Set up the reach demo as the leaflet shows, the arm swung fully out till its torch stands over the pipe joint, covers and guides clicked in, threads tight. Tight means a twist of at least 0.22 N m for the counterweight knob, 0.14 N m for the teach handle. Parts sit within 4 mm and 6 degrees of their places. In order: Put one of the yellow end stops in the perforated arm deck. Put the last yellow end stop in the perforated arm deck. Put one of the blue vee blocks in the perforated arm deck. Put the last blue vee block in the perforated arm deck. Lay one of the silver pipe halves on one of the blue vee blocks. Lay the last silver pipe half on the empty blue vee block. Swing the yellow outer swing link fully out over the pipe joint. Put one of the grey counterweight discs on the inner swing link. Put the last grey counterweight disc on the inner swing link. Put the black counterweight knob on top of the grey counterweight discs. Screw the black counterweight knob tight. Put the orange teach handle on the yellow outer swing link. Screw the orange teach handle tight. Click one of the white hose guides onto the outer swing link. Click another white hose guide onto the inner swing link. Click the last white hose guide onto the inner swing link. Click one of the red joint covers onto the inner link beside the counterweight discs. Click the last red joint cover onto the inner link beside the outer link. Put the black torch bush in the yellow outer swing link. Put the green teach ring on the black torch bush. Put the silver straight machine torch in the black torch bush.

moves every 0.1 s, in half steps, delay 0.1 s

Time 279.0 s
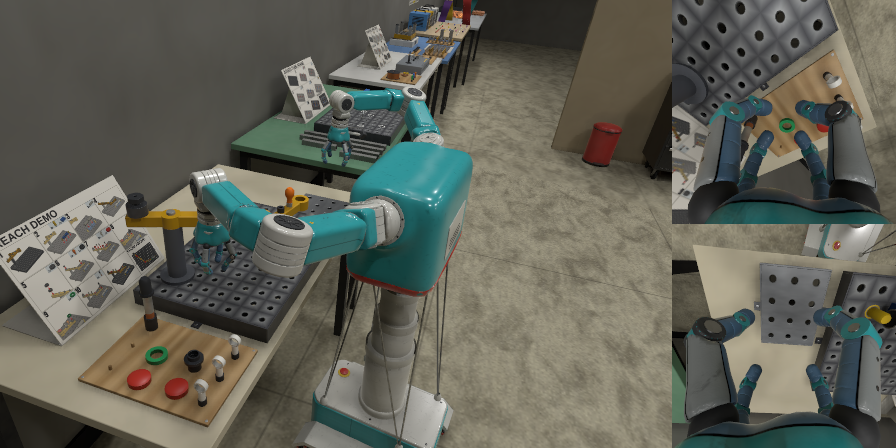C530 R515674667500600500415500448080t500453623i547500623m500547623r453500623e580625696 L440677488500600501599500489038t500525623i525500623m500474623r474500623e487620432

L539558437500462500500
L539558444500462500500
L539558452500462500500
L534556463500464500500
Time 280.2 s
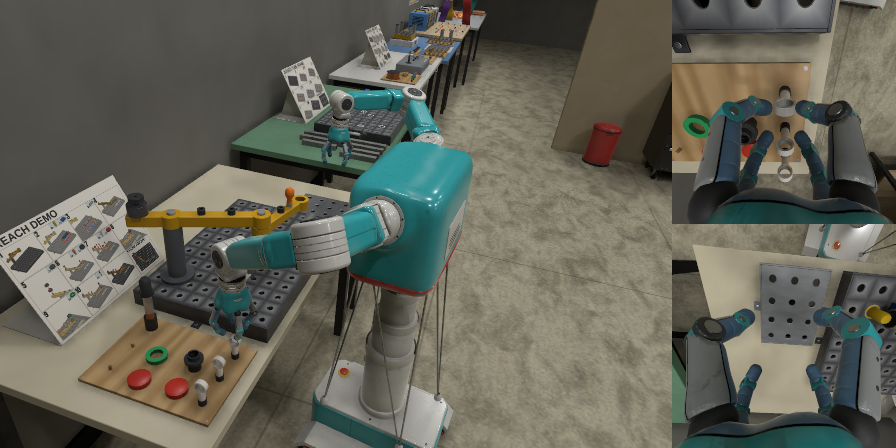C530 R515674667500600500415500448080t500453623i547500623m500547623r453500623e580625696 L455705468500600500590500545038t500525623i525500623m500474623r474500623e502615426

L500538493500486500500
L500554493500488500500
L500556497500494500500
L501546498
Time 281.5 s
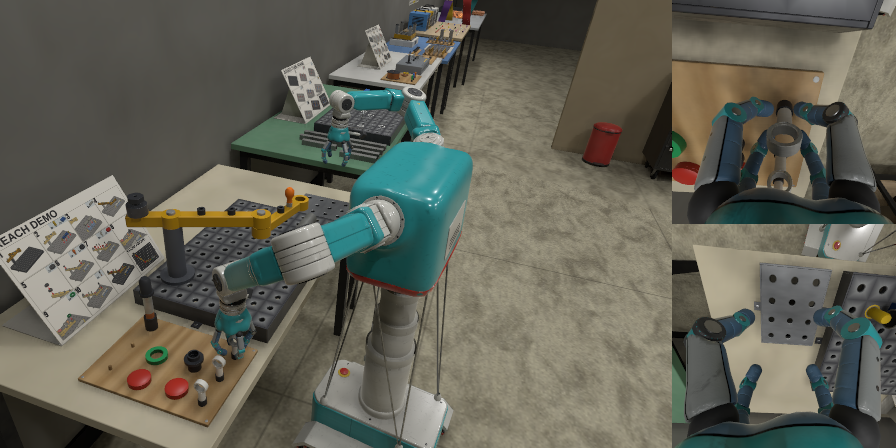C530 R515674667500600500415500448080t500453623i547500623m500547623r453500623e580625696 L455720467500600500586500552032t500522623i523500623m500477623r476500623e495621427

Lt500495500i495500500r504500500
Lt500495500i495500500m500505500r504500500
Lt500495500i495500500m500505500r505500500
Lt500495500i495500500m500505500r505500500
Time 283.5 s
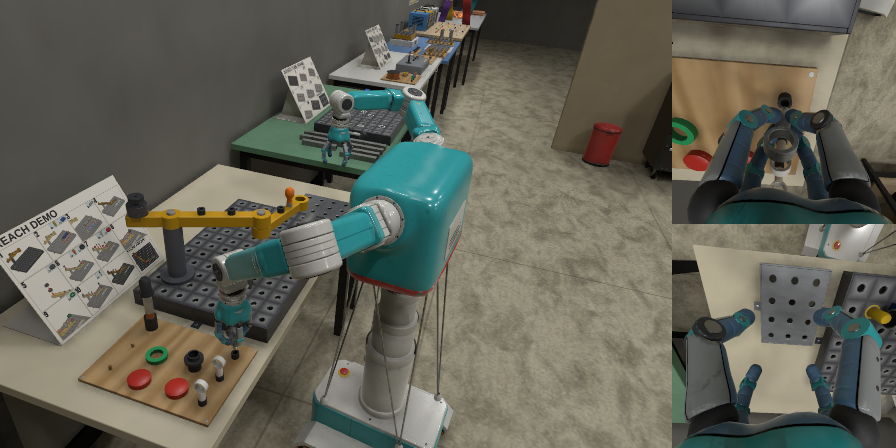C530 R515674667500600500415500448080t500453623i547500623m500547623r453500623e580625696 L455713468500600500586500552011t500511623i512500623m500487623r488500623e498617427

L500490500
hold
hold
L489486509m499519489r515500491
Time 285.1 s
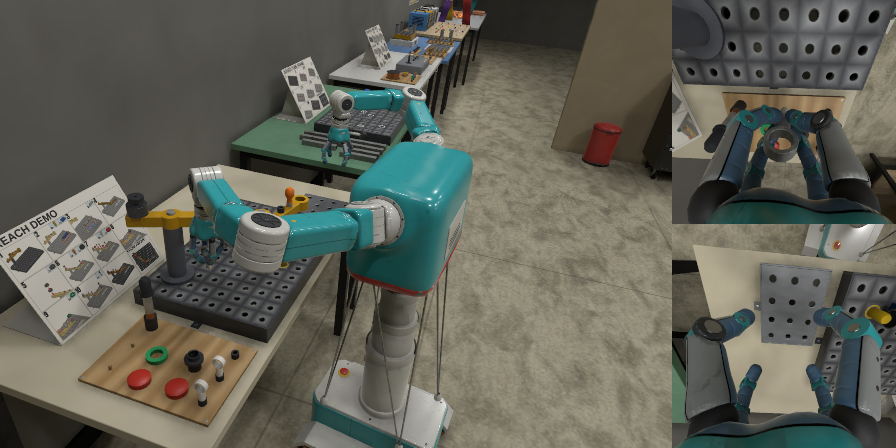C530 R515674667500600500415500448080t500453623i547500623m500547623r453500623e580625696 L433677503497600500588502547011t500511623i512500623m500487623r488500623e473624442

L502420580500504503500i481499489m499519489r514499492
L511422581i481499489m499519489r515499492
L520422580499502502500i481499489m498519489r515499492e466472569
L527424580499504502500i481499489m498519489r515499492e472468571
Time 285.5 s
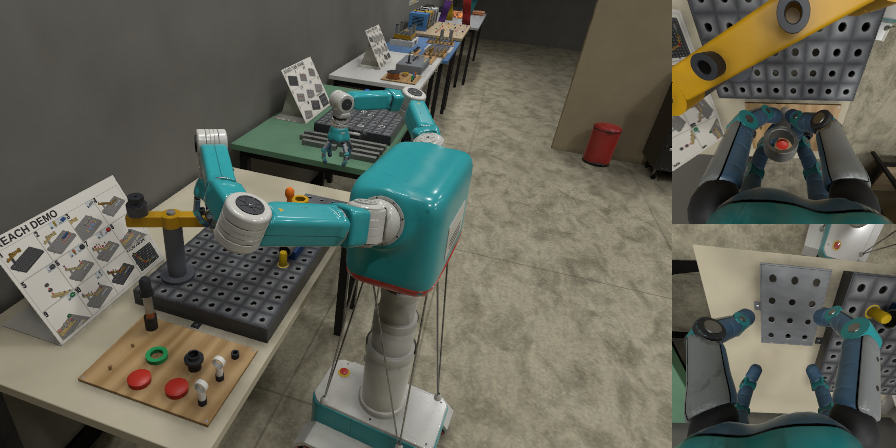C530 R515674667500600500415500448080t500453623i547500623m500547623r453500623e580625696 L433660521496600500589504545011t500511623i512500623m500487623r488500623e463622455

L534428580500504503500i481499489m498519489r514499492e479464571
L544436580502504501500i481499489m498519489r514499492e489456568
L555442578i481499489m498519489r514499492e500442566
L566452576500504503500i481499489m498519489r514499492e505444562
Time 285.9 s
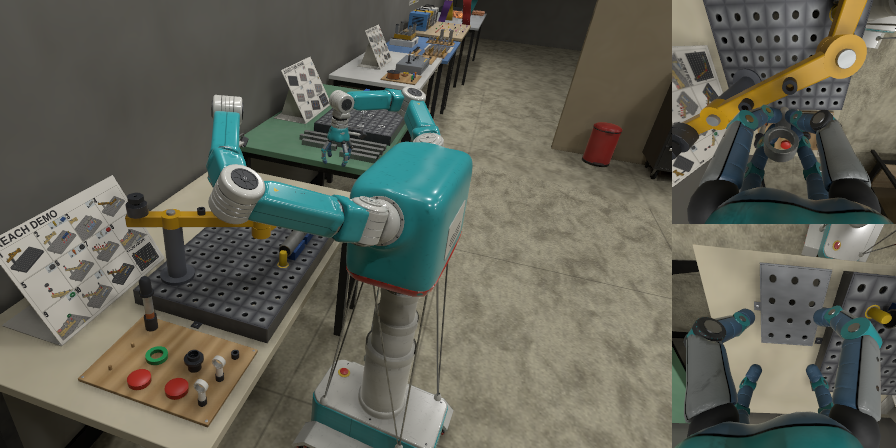C530 R515674667500600500415500448080t500453623i547500623m500547623r453500623e580625696 L440646538495600499590505543011t500511623i512500623m500487623r488500623e458614471

L576464573i481499489m498519489r514499492e505456562
L585488567i481499489m498519489r514499492e502472560
L588510559500504500500i481499489m498519488r514499492
L584534547i481499489m498519488r514499492
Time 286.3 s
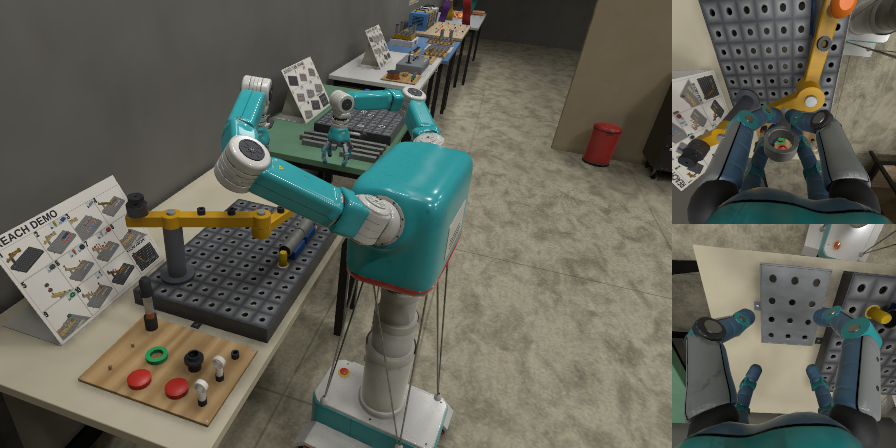C530 R515674667500600500415500448080t500453623i547500623m500547623r453500623e580625696 L456639554493600499591506541011t500511623i512500623m500487623r488500623e459604484

L573554535500504503500t499487493i481499489m498519489r514499493
L552564520t499487493i481499489m498519489r514499493
L534562511500502500500t499487493i481499489m498519489r514499493
L519552504t499487493i481499489m498519489r514499492
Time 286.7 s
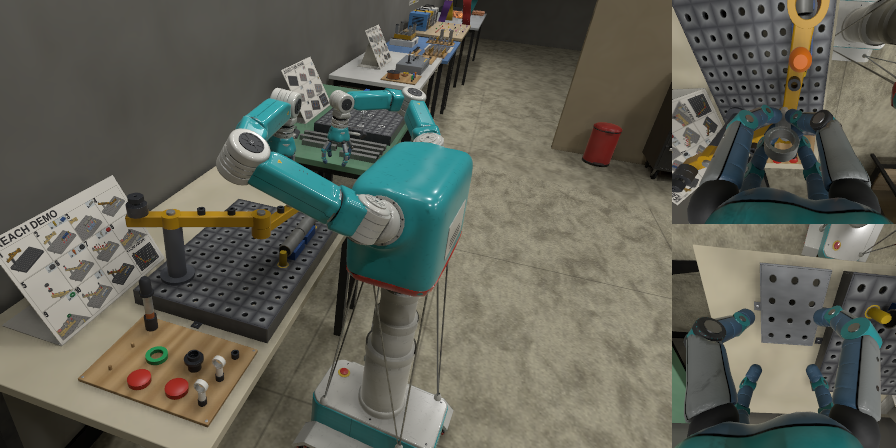C530 R515674667500600500415500448080t500453623i547500623m500547623r453500623e580625696 L471650562491600499592508538011t500511623i512500623m500487623r488500623e458605492

L509538501500502500500t499487493i481499489m498519489r514499492
L503520500t499487493i481499489m497519489r514499492
L503506500t499487493i481499489m497519489r514499493
Lt499487493i481499489m497519489r514499493
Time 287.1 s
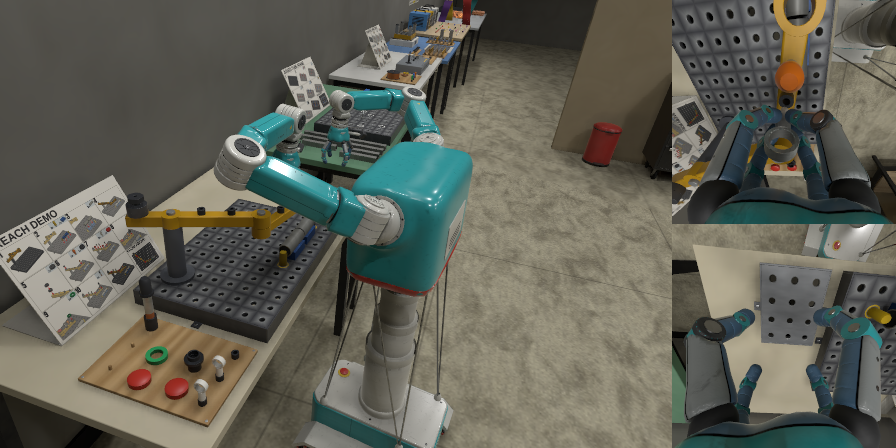C530 R515674667500600500415500448080t500453623i547500623m500547623r453500623e580625696 L473659563492600499592508537011t500511623i512500623m500487623r488500623e456609494

Lt499487493i481499489m497519489r514499493
L501498498t499487493i481499489m497519489r514499492
L498510496500498497500t499487493i481499489m497519489r514499492e501500496
L496524495499498494500t499487493i481499489m497519489r514499492
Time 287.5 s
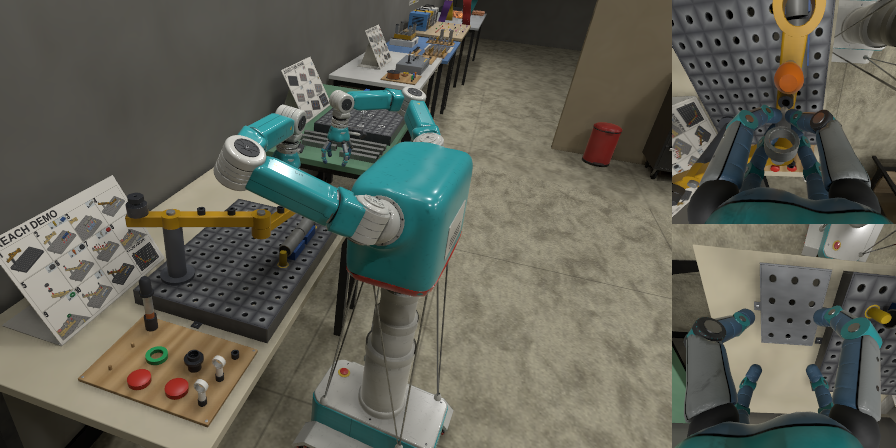C530 R515674667500600500415500448080t500453623i547500623m500547623r453500623e580625696 L473660563492600499592508537011t500511623i512500623m500487623r488500623e456609494

L499528494t499487493i481499489m497519489r514499492
L501522498i481499488m497519488r514499492
L503510500i481499488m497519488r514499492
Lt499487493i481499489m497519489r514499493
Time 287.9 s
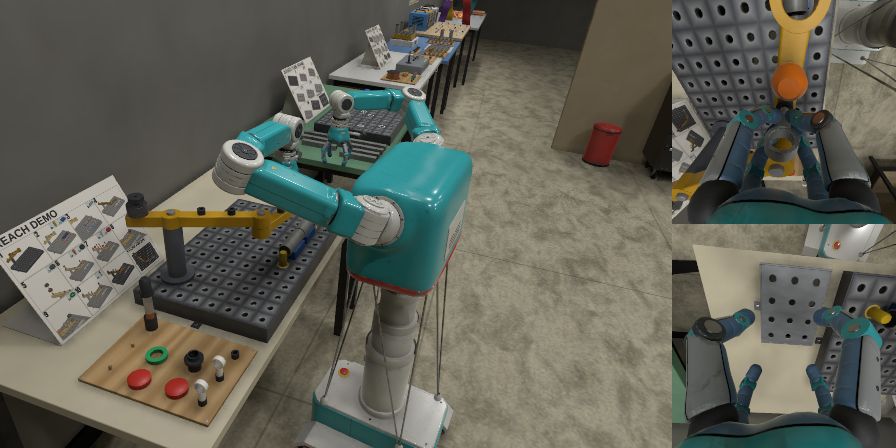C530 R515674667500600500415500448080t500453623i547500623m500547623r453500623e580625696 L473665562494600498592506538011t500511623i512500623m500487623r488500623e455611493

Lt499487493i481499489m497519489r514499492
Lt499487493i481499489m497519489r514499492
L500498500t499487493i481499489m497519489r514499492
L500504500t499487493i481499489m497519489r514499492
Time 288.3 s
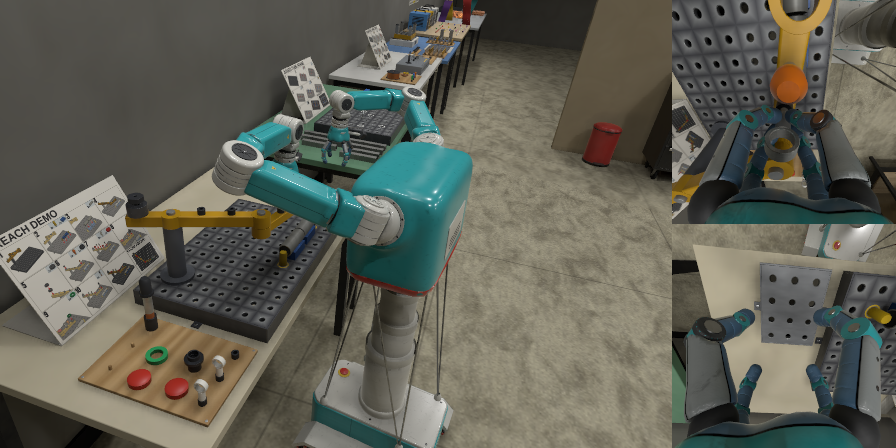C530 R515674667500600500415500448080t500453623i547500623m500547623r453500623e580625696 L473666562494600498592506538011t500511623i512500623m500487623r488500623e455612493

L501510498498500499500t499487492i481499489m497519488r514499492
L501512498t499487492i481499489m497519488r514499492
L501510498t499487492i481499489m497519488r514499492
L501506498t499486492i480499488m497520488r515499492
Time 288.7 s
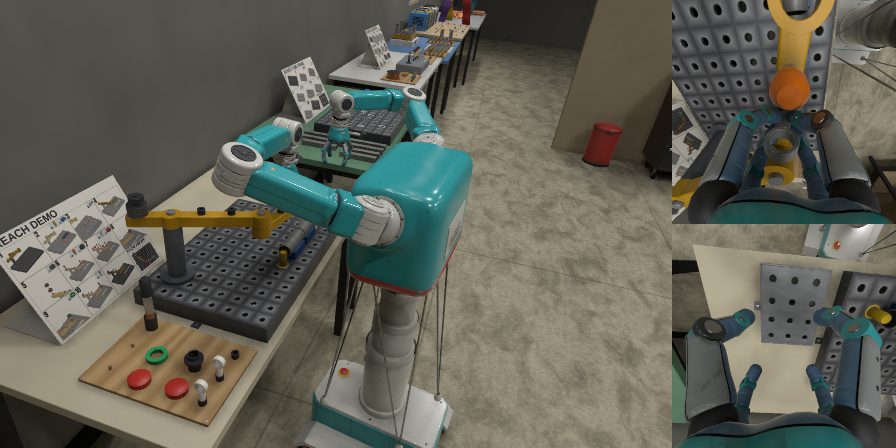C530 R515674667500600500415500448080t500453623i547500623m500547623r453500623e580625696 L473668562495600498592506538010t500511623i512500623m500487623r488500623e454613494

Lt499485491i478499486m497522486r517499490
Lt499483490i476499484m496524485r519499489
Lt499482489i475499483m496525484r520499488
Lt499483489i475499483m496525484r520499488
L500498497t499483489i475499483m496525484r520499488
L500492497t499483489i475499483m496525484r520499488
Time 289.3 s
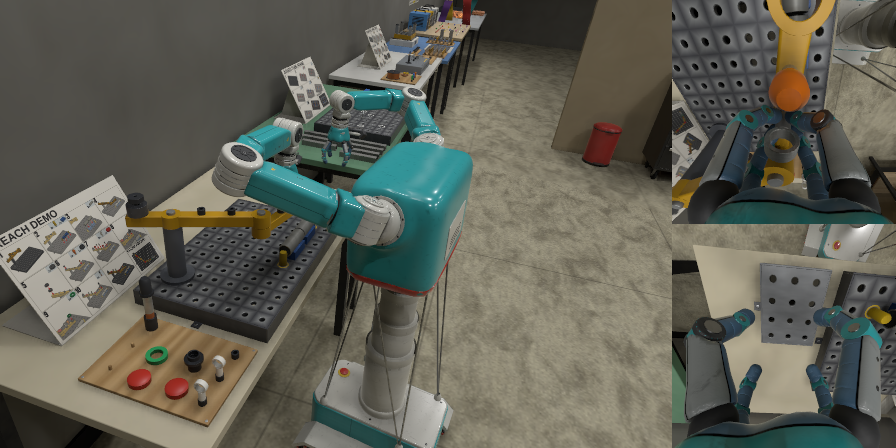C530 R515674667500600500415500448080t500453623i547500623m500547623r453500623e580625696 L473668562495600498592506538010t500511623i512500623m500488622r489500623e454613494

L500492497t499483489i475499483m496525484r520499488
Lt499482489i475499483m496525484r520499488
Lt499482489i475499483m496525484r520499488
Lt499482489i475499483m496525484r520499488
Lt499486492i480499488m498519488r515499491
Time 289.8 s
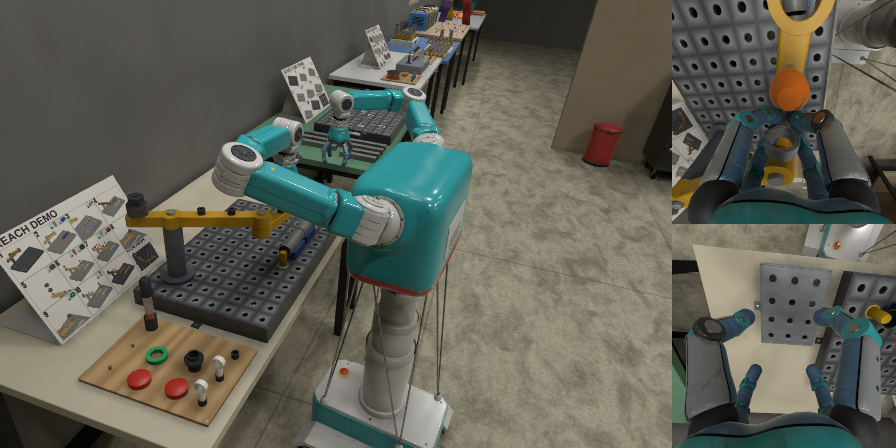C530 R515674667500600500415500448080t500453623i547500623m500547623r453500623e580625696 L473668562495600498592505538010t500511623i512500623m500488623r488500623e454613494

Lt500495498i493500497m499507497r505500498
L501494498t500501500i501500500m500499500r499500500
Lt500502500i502500500m500498500r498500500
Lt500503499i503500499m500497499r497500499
Lt500504499i503500499m500496499r496500499
Lt500508499i507500499m500492500r492500500
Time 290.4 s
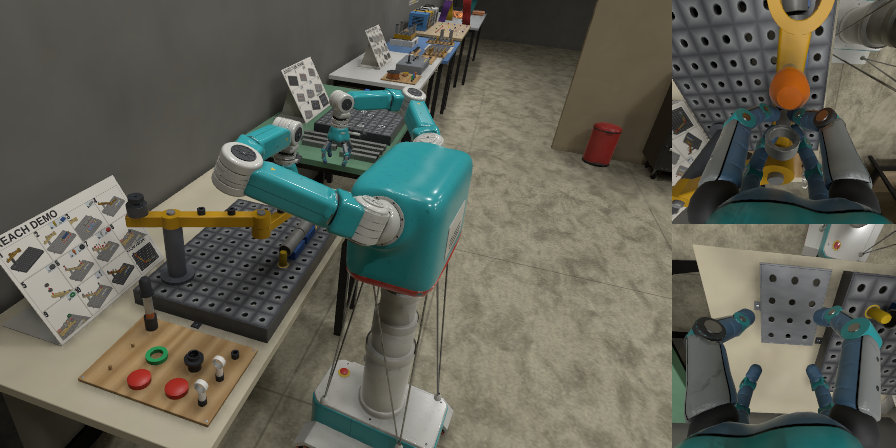C530 R515674667500600500415500448080t500453623i547500623m500547623r453500623e580625696 L473668562495600498592506538016t500515623i515500623m500485622r486500622e454613494

Lt500507500m500494501
Li505500500
L502494501t500504501i505500501m500496501r495500501
L502476501t500504500i505500500m500495500r495500500
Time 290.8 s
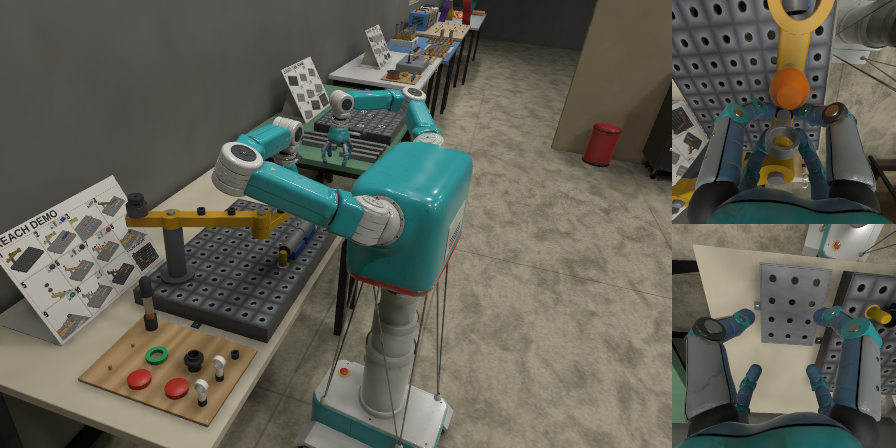C530 R515674667500600500415500448080t500453623i547500623m500547623r453500623e580625696 L473668562495600498592506538030t500522623i521500623m500479623r479500623e454613494

L503456500i504500500m500496500r496500500
L502436497
L499428494
L484440481
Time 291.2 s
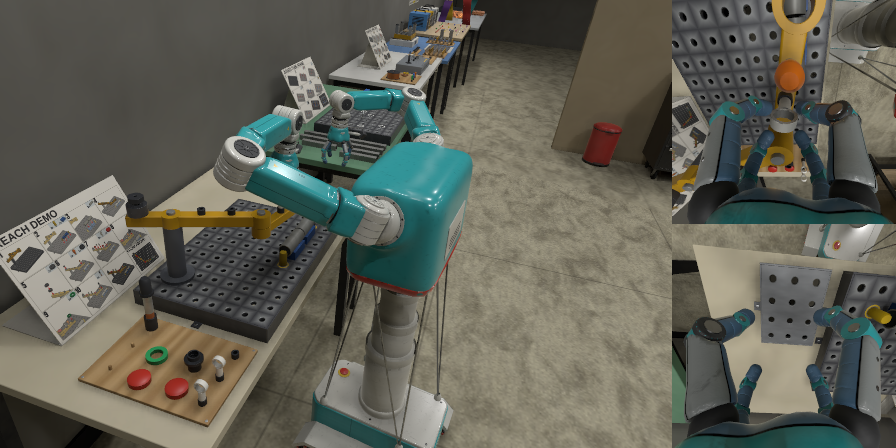C530 R515674667500600500415500448080t500453623i547500623m500547623r453500623e580625696 L473658562495600498592506538038t500525623i525500623m500475623r475500623e456609494

L468462463501498498500
L452484437
L443500418e510512409
L445512408500498500500
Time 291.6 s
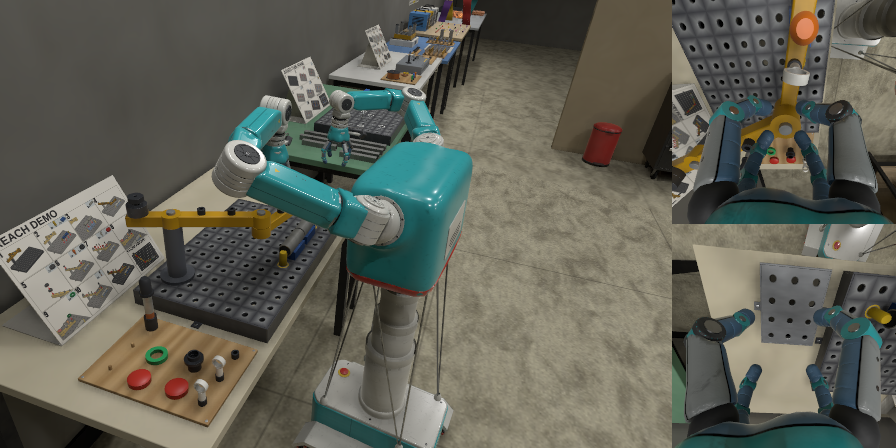C530 R515674667500600500415500448080t500453623i547500623m500547623r453500623e580625696 L464652552496600498592504539038t500526623i526500623m500474623r474500623e457608484

L452520405
L456526406501498498500
L460528404
L466532403500498500500
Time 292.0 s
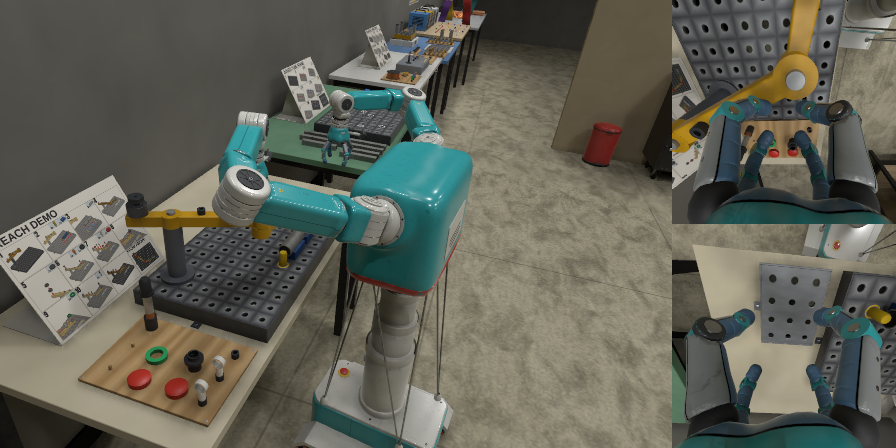C530 R515674667500600500415500448080t500453623i547500623m500547623r453500623e580625696 L454657532497600499591503540038t500526623i526500623m500474623r474500623e462613463

L469534402498496499500
L474536401
L477538401501498498500
L482540401
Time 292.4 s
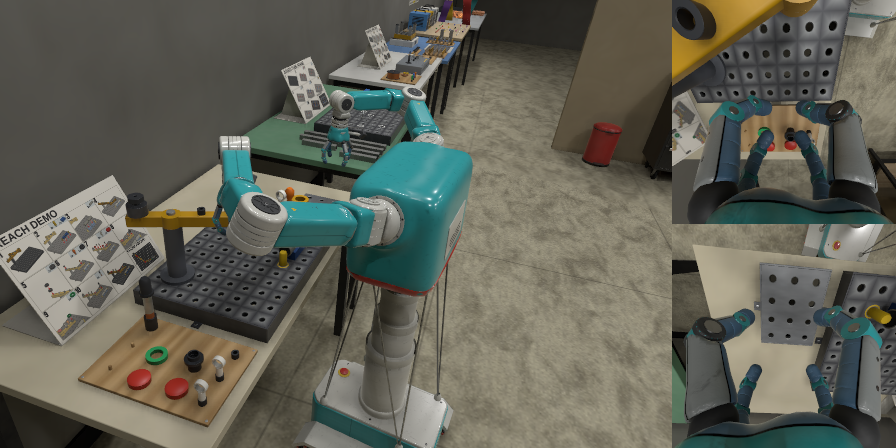C530 R515674667500600500415500448080t500453623i547500623m500547623r453500623e580625696 L448665511498600499591502542038t500526623i526500623m500474623r474500623e472618445

L484542401500498500500
L489544401500498500500
L492546404501498498500
L495548403
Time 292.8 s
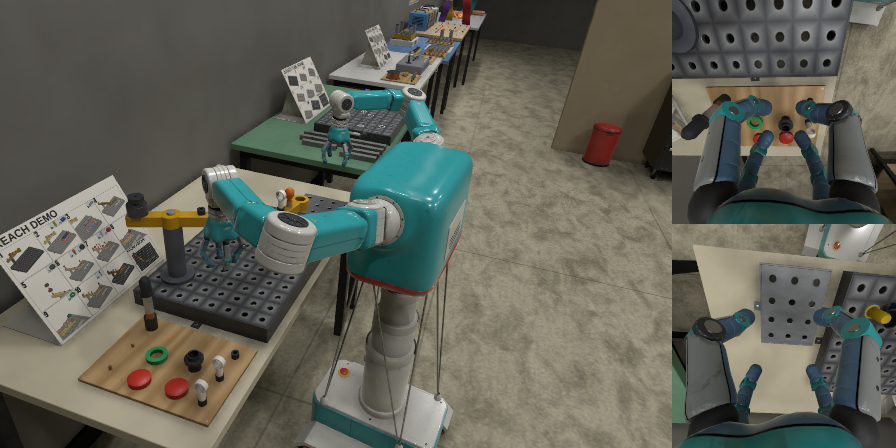C530 R515674667500600500415500448080t500453623i547500623m500547623r453500623e580625696 L444675490499600500590501543038t500526623i526500623m500474623r474500623e487619433

L498548403498496499500
L504550405
L509554408e550498481
L513556412500500500500
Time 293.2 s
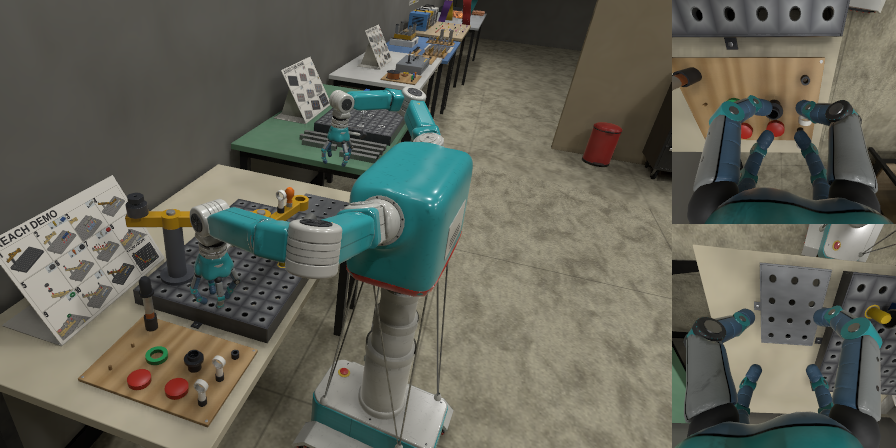C530 R515674667500600500415500448080t500453623i547500623m500547623r453500623e580625696 L444687469500600500589500545038t500526623i526500623m500474623r474500623e499617427

L515554420
L517550434
L516546450
L510540468
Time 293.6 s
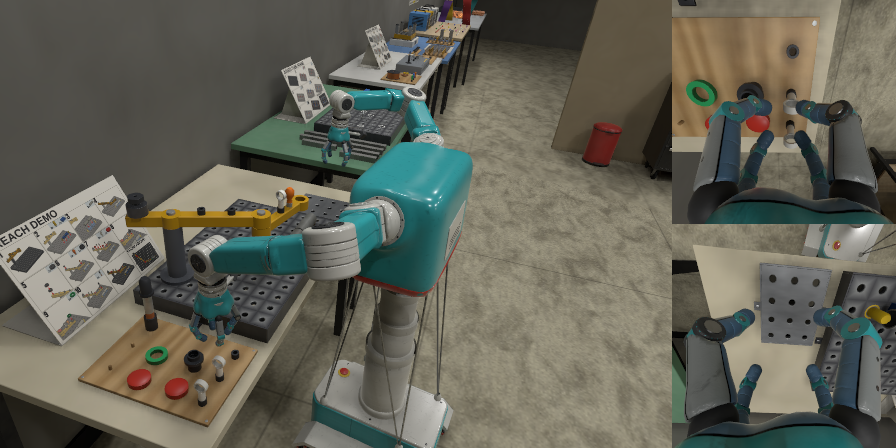C530 R515674667500600500415500448080t500453623i547500623m500547623r453500623e580625696 L447699454500600501589500545038t500526623i526500623m500474623r474500623e507616424

L507532483
L505516493
hold
hold
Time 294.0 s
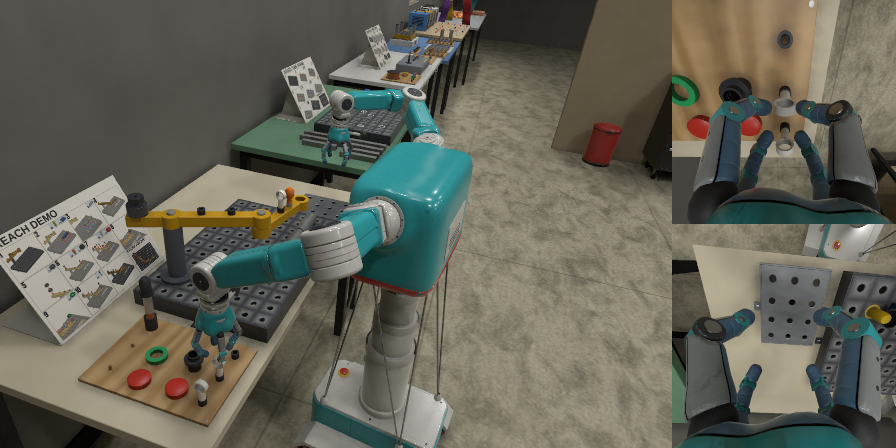C530 R515674667500600500415500448080t500453623i547500623m500547623r453500623e580625696 L449705450500600500589500545038t500526623i526500623m500474623r474500623e507616424

L501516496500496500500
L500538493500492500500
L499554494500492500500
L500556497499494502500
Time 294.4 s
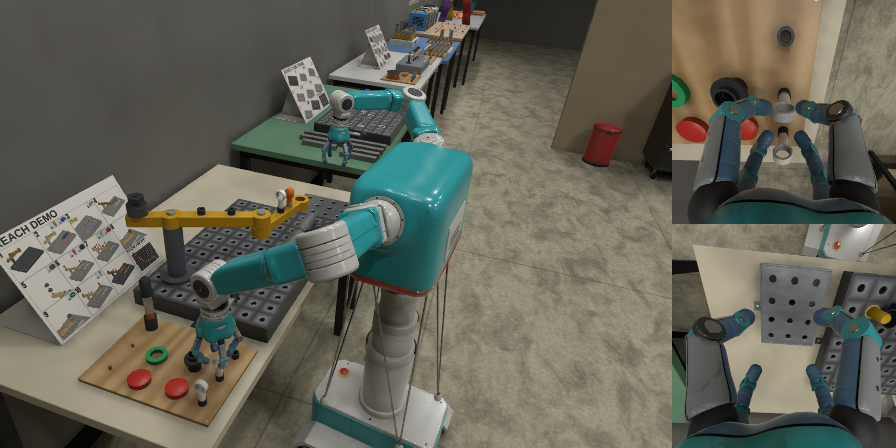C530 R515674667500600500415500448080t500453623i547500623m500547623r453500623e580625696 L449711449500600500588500548038t500526623i526500623m500474623r474500623e505617425

L503546500
L503530500
L501514498
hold
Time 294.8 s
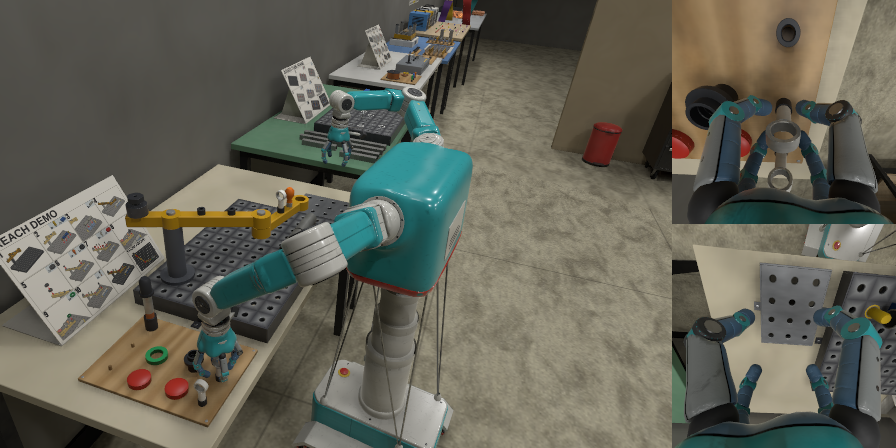C530 R515674667500600500415500448080t500453623i547500623m500547623r453500623e580625696 L449720449500600500587500550038t500526623i526500623m500474623r474500623e500620426

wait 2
L502494501t500496500i496500500m500505500r504500500
hold
Lt500496500i496500500m500505500r504500500
L502496501t500496500i496500500m500505500r505500500
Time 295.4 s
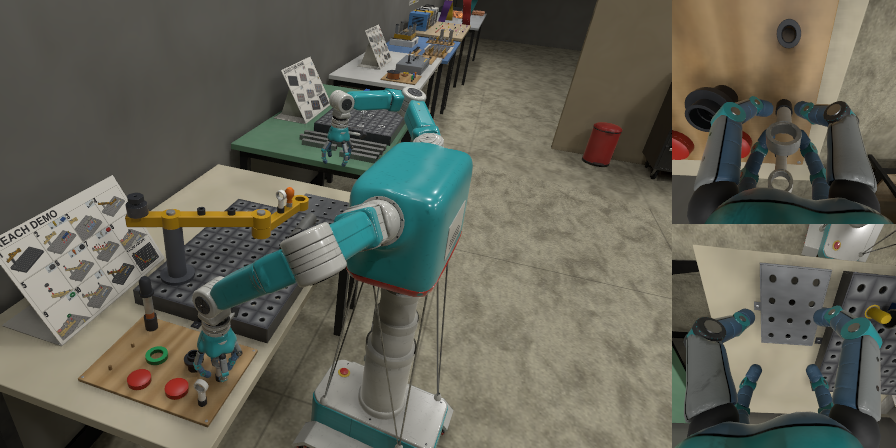C530 R515674667500600500415500448080t500453623i547500623m500547623r453500623e580625696 L449720449500600500587500550032t500523623i523500623m500477623r477500623e499620426

Lt500496500i496500500m500505500
Lt500496500i496500500m500505500r505500500
Lt500496500i495500500m500505500r505500500
Lt500496500i495500500m500505500r505500500
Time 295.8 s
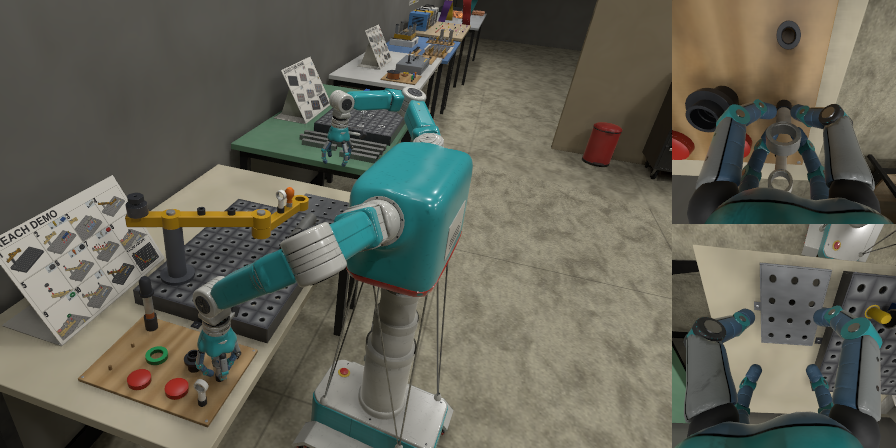C530 R515674667500600500415500448080t500453623i547500623m500547623r453500623e580625696 L449720449500600500587500550022t500518623i519500623m500483623r481500623e499620426

Lt500496500i495500500m500506500r505500500
Lt500496500i495500500m500506500r505500500
Lt500501500i499500500m500506500r505500500
Lt500501500m500501499r505500500
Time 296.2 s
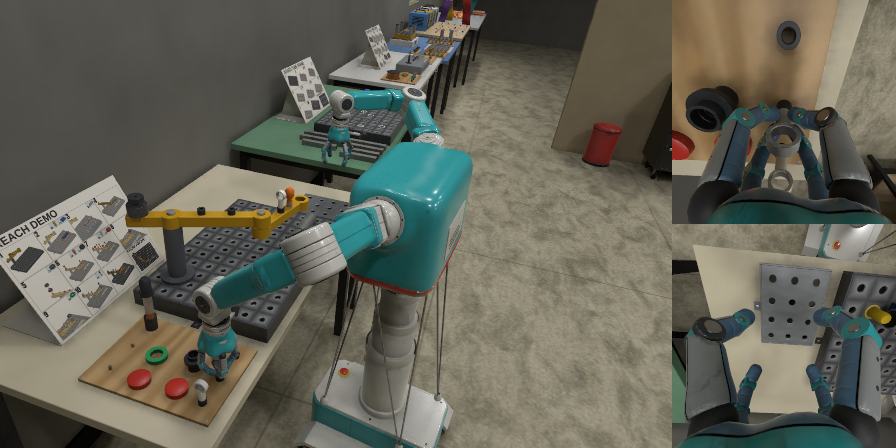C530 R515674667500600500415500448080t500453623i547500623m500547623r453500623e580625696 L449720449500600500587500550014t500514623i515500624m500488624r487500623e499620426

Lt500499499i498500499m500503498r502500499
Lt500491497i488500495m500511494r509500495
Lt500485493i480500489m500520489r517500489
hold
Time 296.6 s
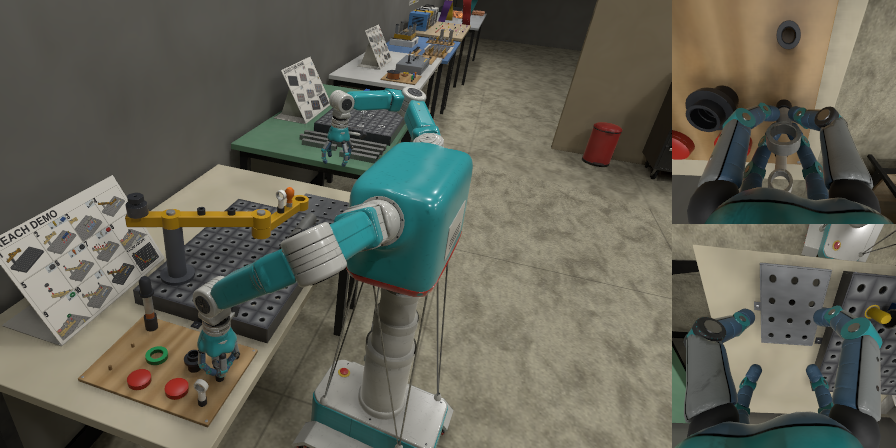C530 R515674667500600500415500448080t500453623i547500623m500547623r453500623e580625696 L449720449500600500587500550012t500515623i515500624m500489624r489500623e499620426

L500496500i481500489
L501488498m500519489
L501478498t500486492r516500490
L500466500i480500488m500519488r517500490
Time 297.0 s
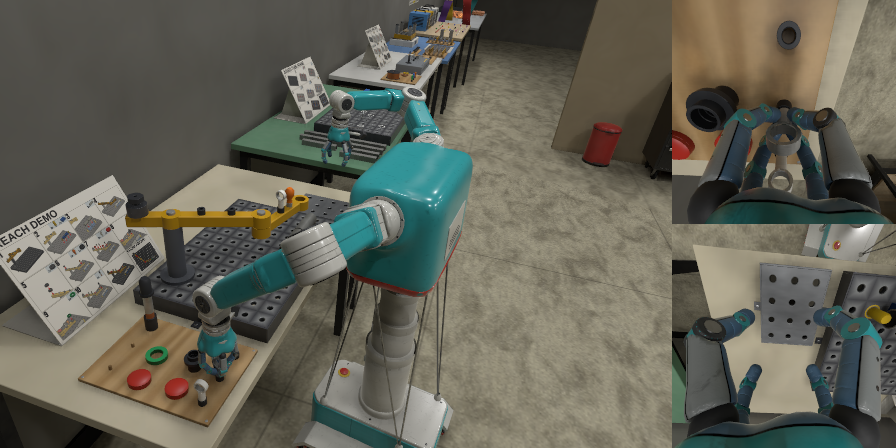C530 R515674667500600500415500448080t500453623i547500623m500547623r453500623e580625696 L449719449500600500587500550010t500514623i514500623m500490623r490500622e500619426

L500460500
L501460498i479501487m501520487r517501489
L503466500t500485491r518501489
L502478501i478501487m501521487r518501488
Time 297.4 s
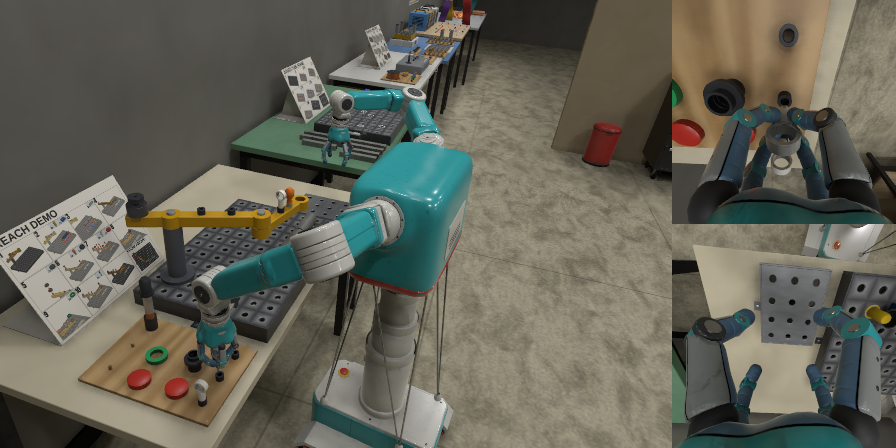C530 R515674667500600500415500448080t500453623i547500623m500547623r453500623e580625696 L449712449500600500587500550010t500514623i514500623m500490623r490500622e504617425

Lt500484491i478501487m501521487r519501488
Li477501486m501522486r519501488
Li477501486m501522486r519501488
L500496500500502500500t500483490i476501485m501523485r520501487
L490484507500508500500i476501485m501523485r520501487
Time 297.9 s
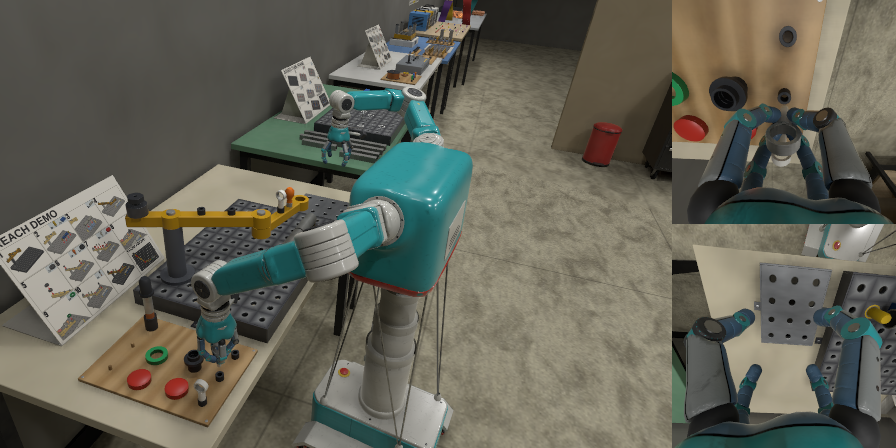C530 R515674667500600500415500448080t500453623i547500623m500547623r453500623e580625696 L449710450500600500587500550010t500513623i514500623m500491623r490500622e505617425

L479470519500514500500i475501484m501523484r521501486
L470456535501524498500i475501484m501523484r521501486
L465448549501534498500i475501484m501523484r521501486
L462438561500538500500i475501484m501523484r521501486
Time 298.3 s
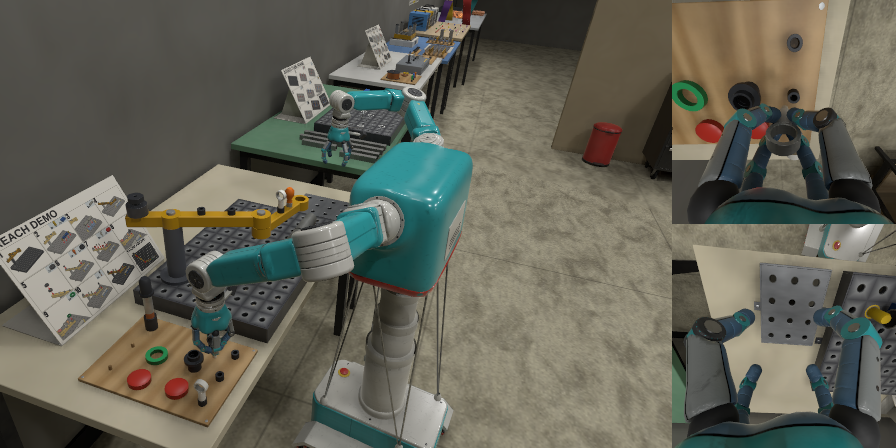C530 R515674667500600500415500448080t500453623i547500623m500547623r453500623e580625696 L445705454500600500592500540010t500513623i513500623m500491623r490500622e503617425

L462432571500538500500i475501484m501523484r521501486
L464428575502538501500i475501484m501523484r521501486
L469428579503538500500i475501484m501523485r520501486
L475428580501538498500i475501484m502523485r520501486
